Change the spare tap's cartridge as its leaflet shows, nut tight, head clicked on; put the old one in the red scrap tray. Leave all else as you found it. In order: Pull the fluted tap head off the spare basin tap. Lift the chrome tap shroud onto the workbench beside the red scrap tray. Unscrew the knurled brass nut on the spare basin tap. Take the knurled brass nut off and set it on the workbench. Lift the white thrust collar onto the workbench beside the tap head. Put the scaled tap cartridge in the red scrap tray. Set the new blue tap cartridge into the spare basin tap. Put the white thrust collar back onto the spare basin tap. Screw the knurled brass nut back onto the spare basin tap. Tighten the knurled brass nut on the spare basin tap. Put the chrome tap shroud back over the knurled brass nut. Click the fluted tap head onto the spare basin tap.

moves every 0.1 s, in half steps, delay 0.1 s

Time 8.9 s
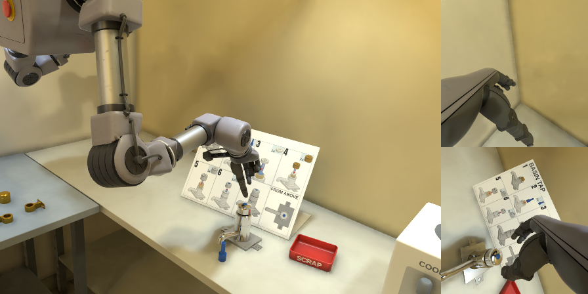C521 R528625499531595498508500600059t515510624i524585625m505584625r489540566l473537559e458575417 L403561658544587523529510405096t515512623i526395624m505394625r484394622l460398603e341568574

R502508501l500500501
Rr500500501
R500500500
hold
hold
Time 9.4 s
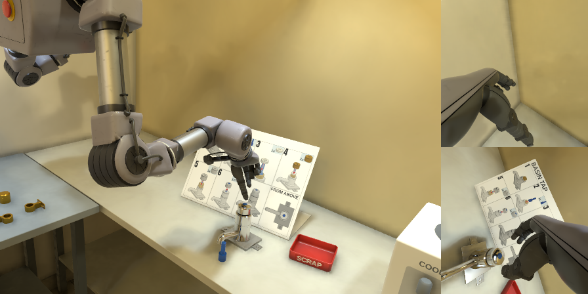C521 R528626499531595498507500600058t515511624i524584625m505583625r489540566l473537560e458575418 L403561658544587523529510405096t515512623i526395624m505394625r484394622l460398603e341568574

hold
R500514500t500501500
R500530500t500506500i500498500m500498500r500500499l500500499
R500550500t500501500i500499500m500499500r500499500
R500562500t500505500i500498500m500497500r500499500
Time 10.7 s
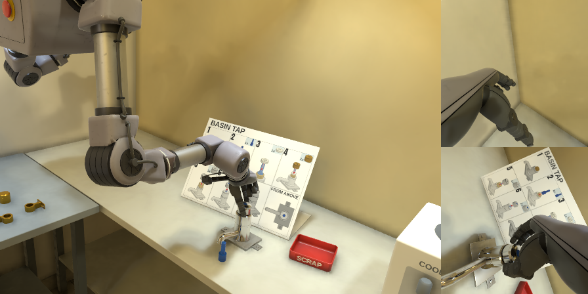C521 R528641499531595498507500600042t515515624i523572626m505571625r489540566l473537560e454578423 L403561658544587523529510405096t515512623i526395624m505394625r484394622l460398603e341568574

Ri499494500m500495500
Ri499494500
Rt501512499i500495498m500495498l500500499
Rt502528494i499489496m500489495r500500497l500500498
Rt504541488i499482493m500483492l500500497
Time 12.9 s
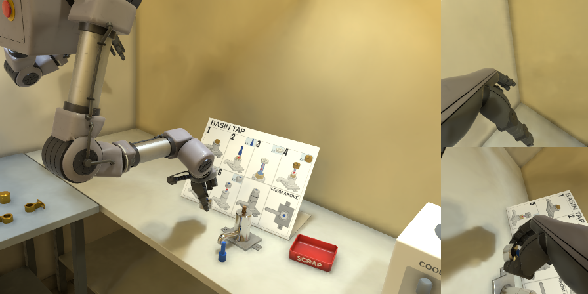C521 R495647508531595506480500598033t514518624i522567625m505567625r488543556l472540551e428580432 L403561658544587523529510405096t515512623i526395624m505394625r484394622l460398603e341568574

R432572517500484500500
R455564510500490500500
R477554507
R492538503
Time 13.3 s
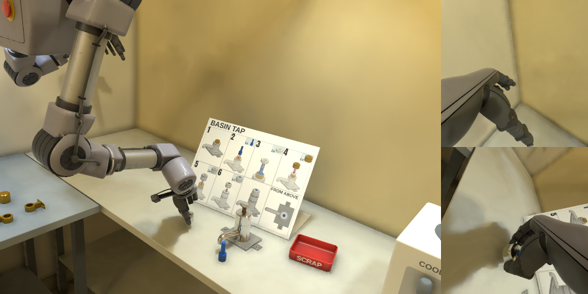C521 R485660510530595509472500596033t514518624i522567625m505567625r488543556l472540551e423579437 L403561658544587523529510405096t515512623i526395624m505394625r484394622l460398603e341568574

R498522499t504530492i499483495m500484494
R501512498t501511499i500494499m500494499
R501508498t499500500i500501500m500501500
Rt500500499
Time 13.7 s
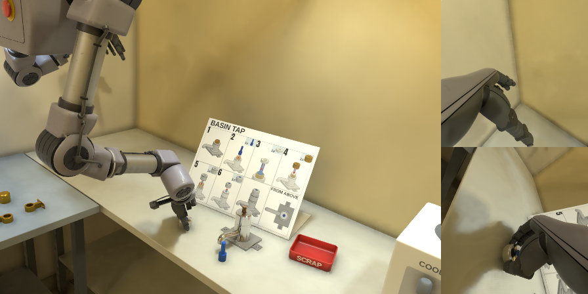C521 R485663511530595509472499596035t514516625i522566625m505566626r488543556l472540551e424580438 L403561658544587523529510405096t515512623i526395624m505394625r484394622l460398603e341568574

Rt500501499i500502500
Rt501501500i500503501m500501500
Rt501499500i500505501m500503500
Rt501498500i501511501m500508500r500499503l500499502
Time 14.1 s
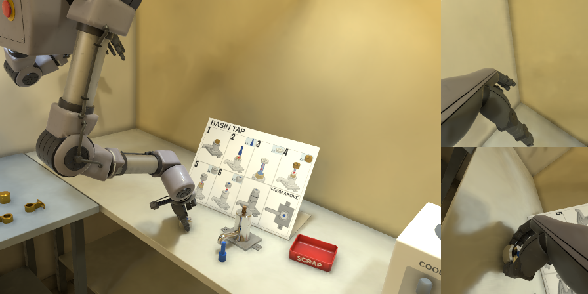C521 R485664510530595509472499596039t514514624i522567625m505569626r488543556l472540551e425580438 L403561658544587522529510405096t515512623i526395624m505394625r484394622l460398603e341568574

Rt501496500i502517501m500511500r500498506l501498505
Rt501494500i502522500m500512500r500497507l501498506
Rt500497500i502523500r500499506l500499505
Rt500501500i502520500r500500504l500500503
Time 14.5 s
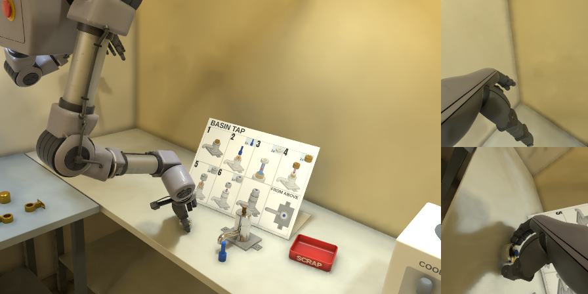C521 R485664510530595509472499596055t515509624i523579625m505581626r489540562l473538556e425580438 L403561658544587522529510405096t515512623i526395624m505394625r484394622l460398603e341568574

Rt500502500i501514500l500500502
R496500498r500500502
R496488500i500504500
R500466500i500499500
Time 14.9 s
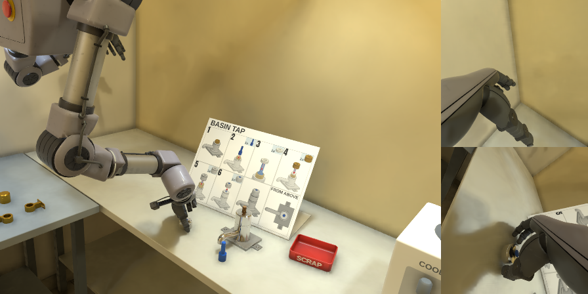C521 R485663510530595509472499596063t515510624i525594625m505583626r489540566l473538559e425580438 L403561658544587523529510405096t515512623i526395624m505394625r484394622l460398603e341568574

R503448499t500498500i499493501m500502500
R518442495500502500500i499492501
R537446491500508500500i499493501
R565454484500514500500
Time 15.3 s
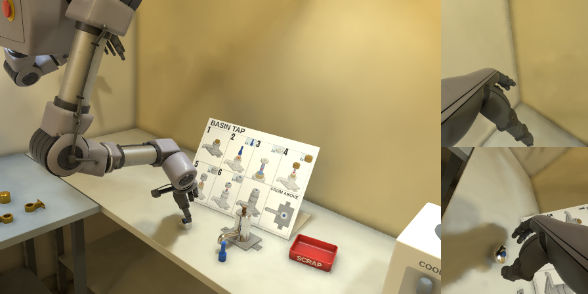C521 R487653510530595509473500596062t515509624i524587626m505585625r489540566l473538559e422579436 L403561658544587523529510405096t515512623i526395624m505394625r484394622l460398603e341568574

R585458479500520500500
R596462475500522500500
R601460475500524500500
R598460476500524500500
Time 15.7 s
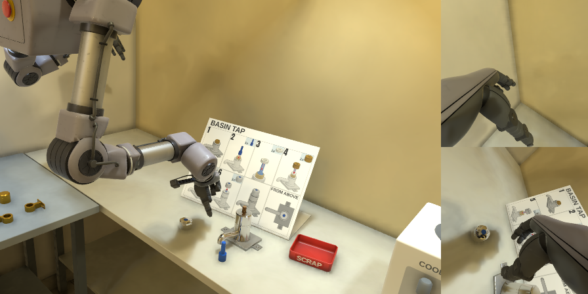C521 R504645505531595504487500599061t515509624i524585626m505585625r489540566l473538559e434580429 L403561658544587522529510405096t515512623i526395624m505394625r484394622l460398603e341568574

R598462476498524499500
R588472478498520499500
R570486483501516498500
R543514489501510498500
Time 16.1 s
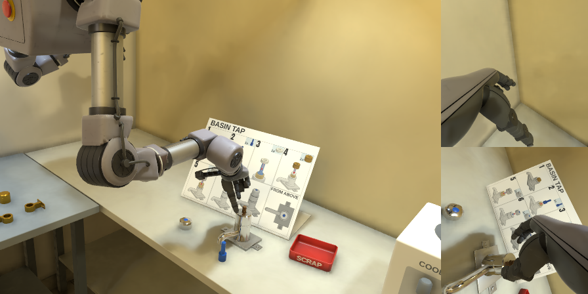C521 R524638500531595499503500600061t515509624i524585626m505585625r489540566l473538559e451578423 L403561658544587522529510405096t515512623i526395624m505394625r484394622l460398603e341568574

R522544495500506500500t500501501i500501500
R504554500t500504501i500498500m500496500
R500544500t500505500i500497500m500495500
R498524499t500503500m500495500
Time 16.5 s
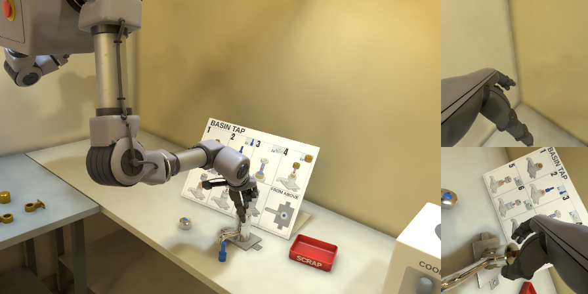C521 R528646499530595498507500600057t515511625i524584626m505583626r489540566l473538559e454579425 L403561658544587523529510405096t515512623i526395624m505394625r484394622l460398603e341568574

Rt500503500i500496500m500495500
Rt500504500i500496500m500495500
R500500500i500495500m500495500
Rt500499500i499495500m500495500
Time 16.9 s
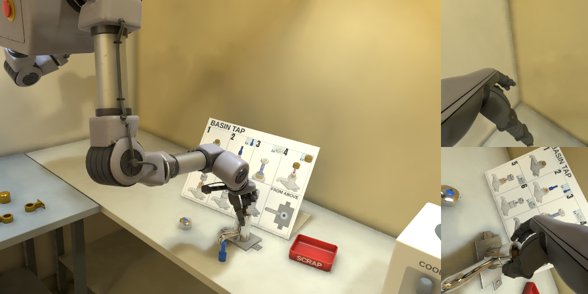C521 R528648499531595498507500600049t515514625i523579626m505576626r489540566l473538559e454579426 L403561658544587523529510405096t515512623i526395624m505394625r484394622l460398603e341568574

Ri499494500m500495500
Ri499494500m500494500
Ri499493500m500500499
Ri499493499
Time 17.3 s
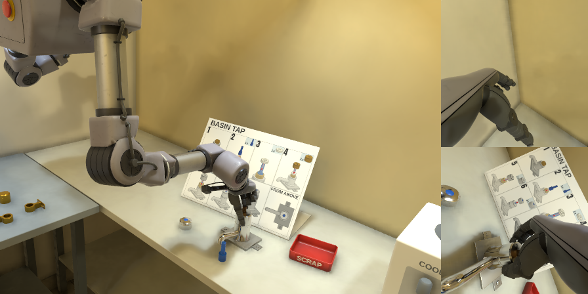C521 R528648499531595498507500600045t515512625i523572626m505571626r489540566l473538559e454579426 L403561658544587523529510405096t515512623i526395624m505394625r484394622l460398603e341568574

Ri499493499
Rt500509499i500495499m500495499r500500499
Rt501521497i499491498m500489498r500500497l500500498
Rt502531493i499486496m500486496
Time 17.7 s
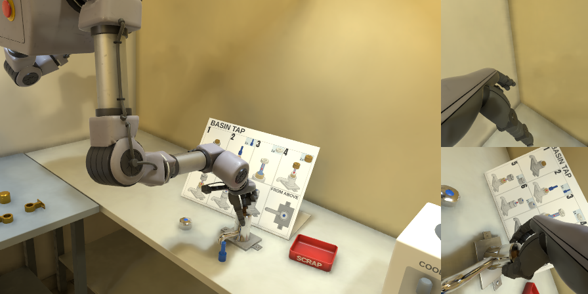C521 R528648499531595498507500600042t515513625i522569626m505571625r489540566l473538559e454579426 L403561658544587523529510405096t515512623i526395624m505394625r484394622l460398603e341568574

Rt503530493i499485495r500500497l500500497
R500496500t502521496i499489497m500491497r500500497
R500486500t502520497m500490497l500500498
R502474501r500500497l500500498
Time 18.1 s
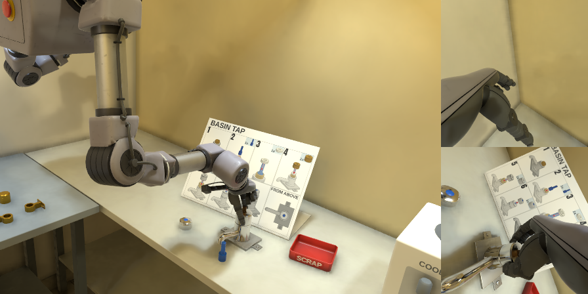C521 R528647499531595498507500600040t515514624i522569625m505570625r489540562l473538556e454579426 L403561658544587523529510405096t515512623i526395624m505394625r484394622l460398603e341568574

R502462501l500500498
R500454500r500501497l500501498
R500448500
R501450498
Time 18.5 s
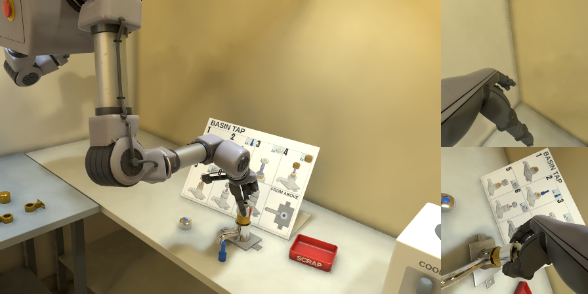C521 R528637499531595498507500600040t515514624i522569625m505570625r488541558l473539553e455578422 L403561658544587522529510405096t515512623i526395624m505394625r484394622l460398603e341568574

R505452494m500491497r500501498l500501498
R512458484
R527480462
R541504442
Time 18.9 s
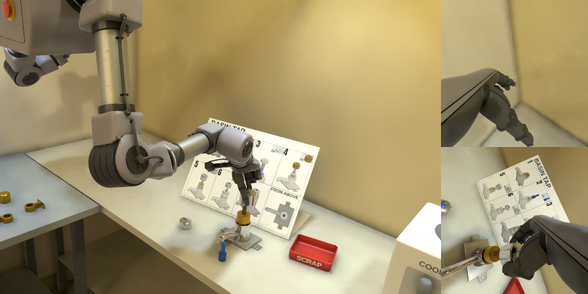C521 R529629497531595498507500600040t515514624i522569625m505570625r488542556l472539551e458575417 L403561658544587522529510405096t515512623i526395624m505394625r484394622l460398603e341568574

R549538430t502522496m500490497r500501500l500501499
R548562432t502521496
R543578438
R541584442t502524496i499488497m500489497
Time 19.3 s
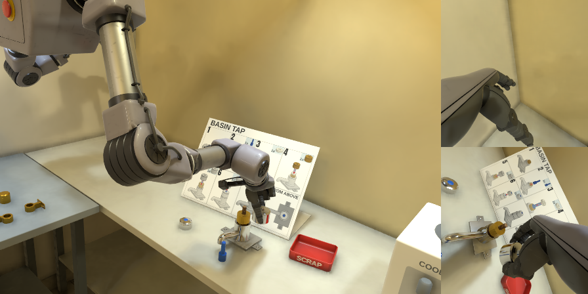C521 R539638483530595498507500600040t515514624i522569625m505570625r488543556l472540550e468567408 L403561658544587522529510405096t515512623i526395624m505394625r484394622l460398603e341568574

R537584447t502527495i499487497m500488496
R530578455t502529494i499485496m500486495
R518566471
R509552486
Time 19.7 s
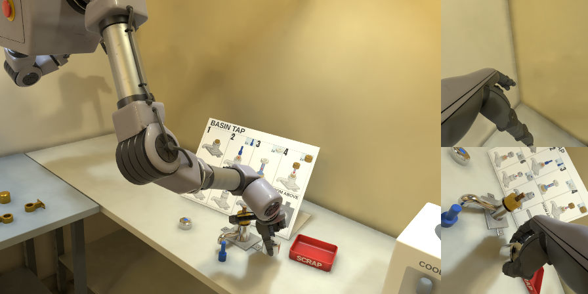C521 R546656473531595498507500600040t515514624i522569626m505570625r488543556l472540550e472568411 L403561658544587523529510405096t515512623i526395624m505394625r484394622l460398603e341568574

R502536496
R500524500t502521496i499490497m500490496
R502510501t501506499i500497499m500497499
R500506500t500499500i500501500m500501500
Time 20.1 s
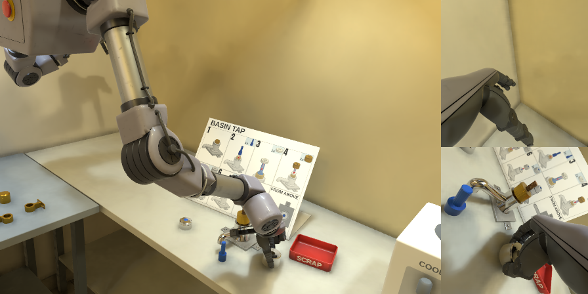C521 R547662472531595498507500600040t515514624i522569625m505570625r488543556l472540550e473571416 L403561658544587523529510405096t515512623i526395624m505394625r484394622l460398603e341568574

hold
Ri500501500m500501500
Rt500501500i500501500m500501500
Rt500498500i500504500m500504500
Rt500495500i501509500m500509500r500499503l500499503
Rt500492500i501513500m500511500r500498506l500499504
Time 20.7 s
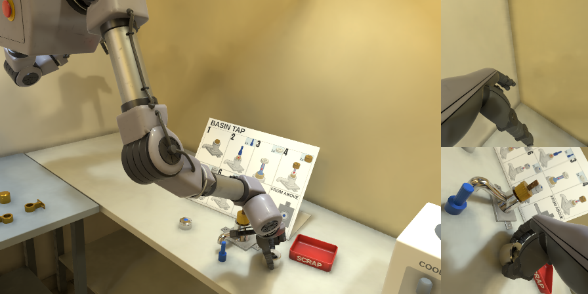C521 R547663472531595498507500600046t515511624i523572626m505573625r488543556l472540550e473571417 L403561658544587523529510405096t515512623i526395624m505394625r484394622l460398603e341568574

Rt500496500r500497507l500499505
Rt501500500r500498506l500499505
R500496500t500503500l500499504
R500486500t500503500m500501500r500500502l500499503
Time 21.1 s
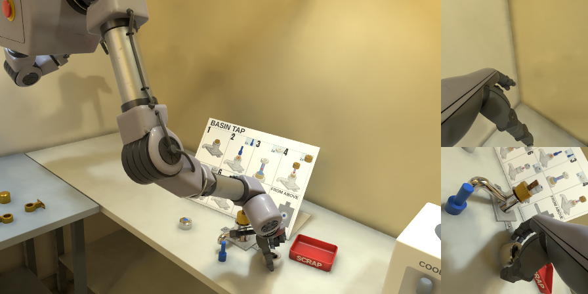C521 R547663472531595498507500600063t515506624i524584626m505583625r489540563l473539556e473571417 L403561658544587523529510405096t515512623i526395624m505394625r484394622l460398603e341568574

R500472500l500499502
R500456500r500500501
R498446504t500502500i500499500m500498500
R494454508502504501500t500505500i500496500m500496500
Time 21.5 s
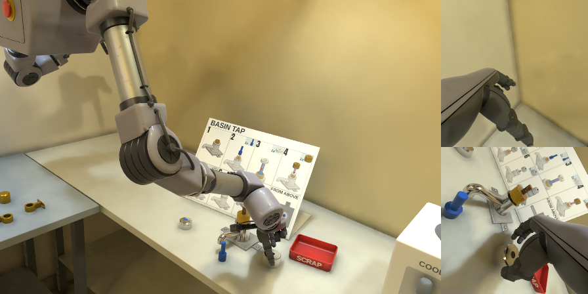C521 R547657472531595498507500600061t515508624i524584626m505584625r489540565l473538559e473569413 L403561658544587522529510405096t515512623i526395624m505394625r484394622l460398603e341568574

R490470515503512504500t500508500i500497500
R483478525503522508500t500501500i500499500m500499500
R480480533506530512500t500501500i500499500m500499500
R475480539507534512500t500499500
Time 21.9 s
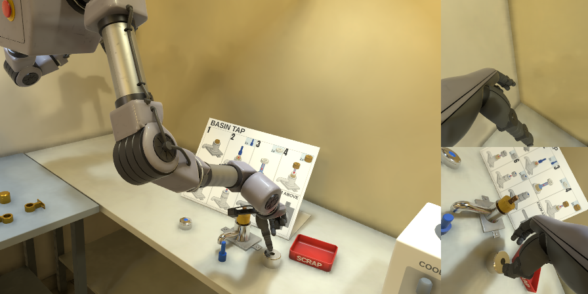C521 R545650475528596497515499599052t515514624i524581626m505581625r489540566l473538559e471568410 L403561658544587522529510405096t515512623i526395624m505394625r484394622l460398603e341568574

R475480543507536512500
R474480545507536514500
R474480545507536514500
R473480543506536512500
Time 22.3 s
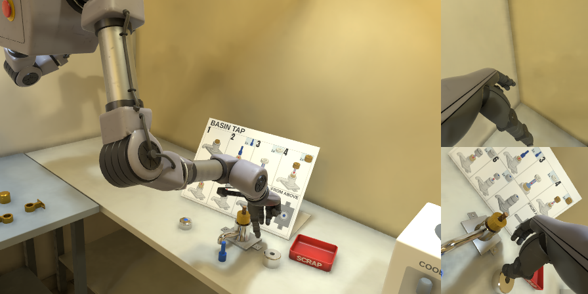C521 R539645484517598496540497592052t515513624i524581626m505580625r489540566l473538559e464573414 L403561658544587523529510405096t515512623i526395624m505394625r484394622l460398603e341568574

R473482543507536512500
R473482543507536514500
R477482540505534513500
R480490533506530512500
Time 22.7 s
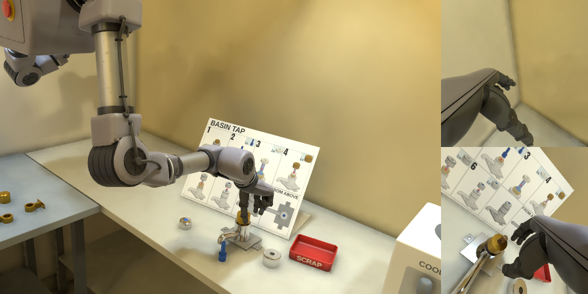C521 R533642492507600497562498578052t515513624i524581626m505580625r489540566l473538559e456578422 L403561658544587523529510405096t515512623i526395624m505394625r484394622l460398603e341568574

R484502524505524509500
R489520515
R492532512502504501500
R495536506500502500500
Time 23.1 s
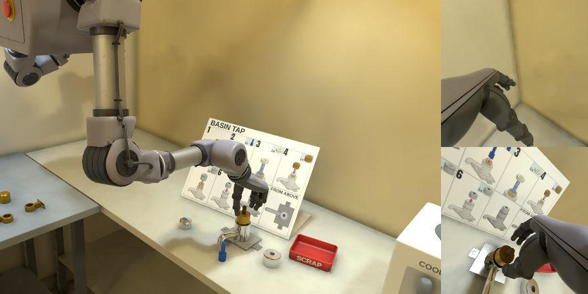C521 R530642498500600500575500566052t515513624i524581626m505580625r489540566l473538559e451581429 L403561658544587523529510405096t515512623i526395624m505394625r484394622l460398603e341568574

R499528502
R500516500500500500500
R501506498
hold
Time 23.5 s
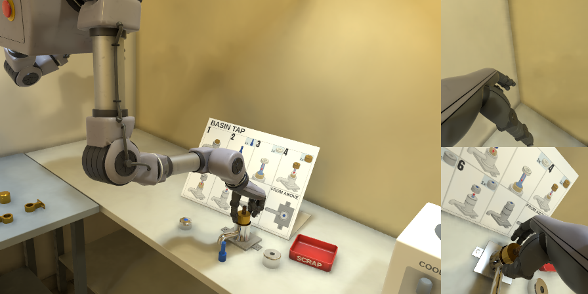C521 R529648499500600500575500566052t515513624i524581626m505580625r489540566l473538559e450581432 L403561658544587523529510405096t515512623i526395624m505394625r484394622l460398603e341568574

hold
hold
hold
R500500500500508500500t500504500i500496500m500496500
R500500500500514500500t500505500i500495500m500495500
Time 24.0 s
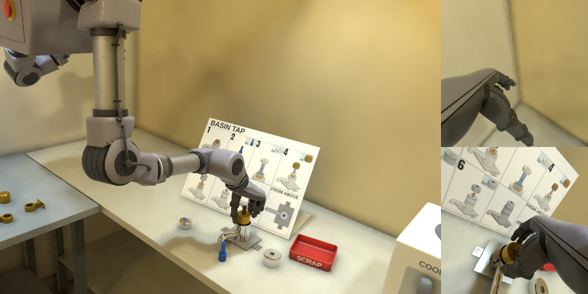C521 R529648499500600500576500566052t515513624i524581626m505580625r489540566l473538559e450581432 L403561658544587523529510405096t515512623i526395624m505394625r484394622l460398603e341568574

R499500502500518500500i500495500m500495500
R499500502500518500500t500504500i499494500m500495500
Rt500504500i499494500m500495500
Rt501500500i499494500m500495500
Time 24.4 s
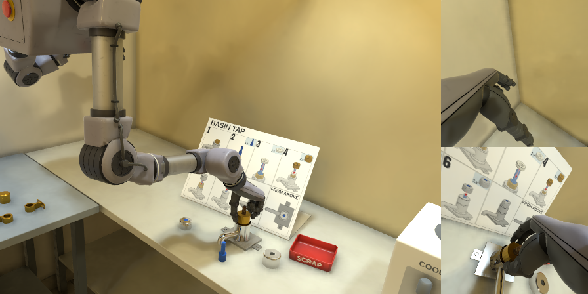C521 R529648499500600500583500556040t515518625i523573626m505573625r489540566l473538559e448582434 L403561658544587523529510405096t515512623i526395624m505394625r484394622l460398603e341568574

Rt500499500i499494500m500495500
R502500501i499494500m500495500
Ri500496500m500495500
Rt501516497i499493498m500495498r500500499l500500499
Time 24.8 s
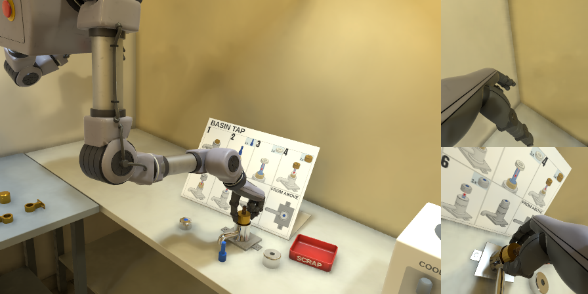C521 R529648499500600500583500556036t515517625i522567626m505568625r489540566l473538559e448582435 L403561658544587523529510405096t515512623i526395624m505394625r484394622l460398603e341568574

Rt503532491i499487495m500489495r500500497l500500498
Rt505542485i499481493m500484492l500500497
Rt505539486r500500497
Rt505540486i498479493m500482493r500500497l500500498
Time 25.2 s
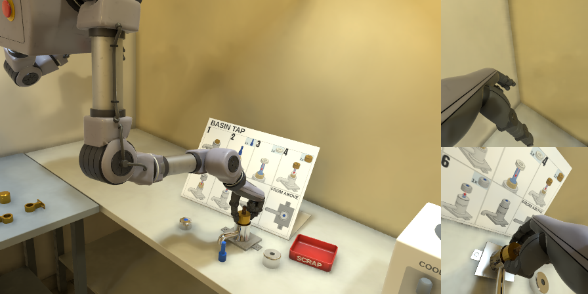C521 R529648499500600500583500556031t514520624i522567625m505567625r489540563l473538557e448582434 L403561658544587523529510405096t515512623i526395624m505394625r484394622l460398603e341568574

R500498500500498500500l500500498
R500500500500478500500m500482492r500500497l500500498
R500500500500452500500
R503500499500424500500t505539485r500501497l500501498
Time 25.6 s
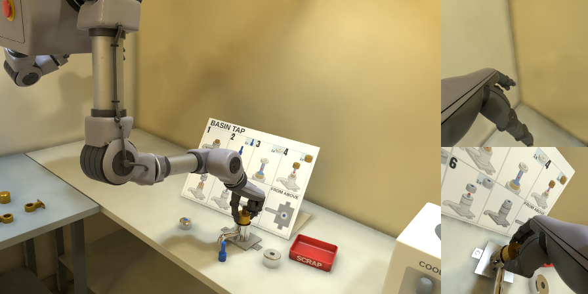C521 R529648499500600500577500564031t515521624i522567625m505567625r489540560l473538554e449582433 L403561658544587523529510405096t515512623i526395624m505394625r484394622l460398603e341568574

R503500499500404500500
R503500499500394500500
R503500499502392501500r500501499l500501498
R504500500502390501500
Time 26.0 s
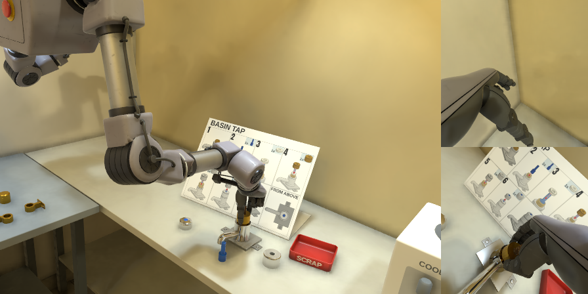C521 R529648499500600499520501598031t516521624i522567626m505567625r488541557l473539553e463578426 L403561658544587522529510405096t515512623i526395624m505394625r484394622l460398603e341568574

R504500500501392503500
R504498502499392502500t502539485i498478492r500501499l500501499
R505498503500392500500
R505500503502390501500
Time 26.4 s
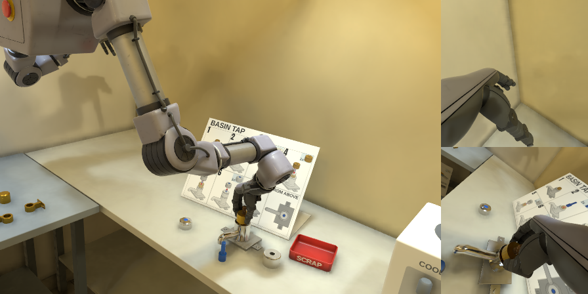C521 R528648498500600499446501584031t517521624i522567626m505567625r488542556l472540551e480575435 L403561658544587523529510405096t515512623i526395624m505394625r484394622l460398603e341568574

R507498503500394500500t500530491i499483495m500486495
R506498505500412500500t500510498i500494498m500495498
R506498505500434500500t500499500i500499500m500499500
R506498505500462500500i500499500m500500499
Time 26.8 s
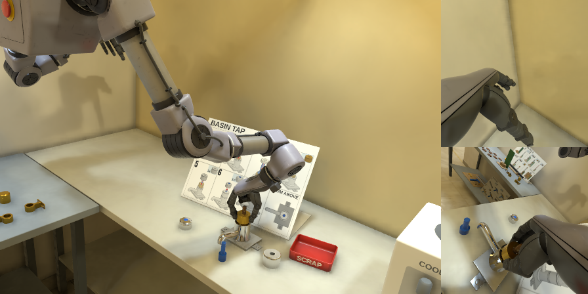C521 R528648498500600501405500531032t518521624i522569626m505568625r488543556l472540551e487574455 L403561658544587523529510405096t515512623i526395624m505394625r484394622l460398603e341568574

R505498504498484499500t499498500i500499500m500500499
Rt499499500i500499500
Rt499497500i500500499m500502500
Rt499495500i501505499m500507500r500499503l500499503
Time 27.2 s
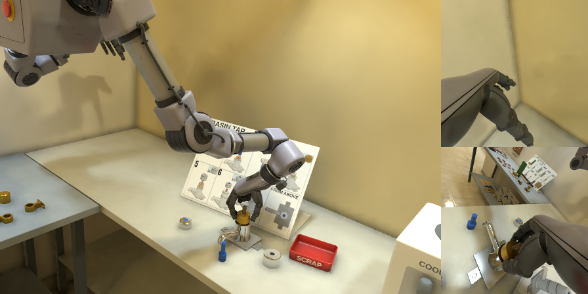C521 R529647499500600501402500519036t517519624i523572626m505570625r488543556l472540551e488573461 L403561658544587523529510405096t515512623i526395624m505394625r484394622l460398603e341568574

R502500501500516500500t499494500i501509499m500511501r500498506l501498505
R499500502500540500500t498497500i501508499m500508500r500497507l501498506
R499502497498568499500i500503500m500503500r500499506l500499505
R499502497500594500500t499501500i500499500r500500504l500500504
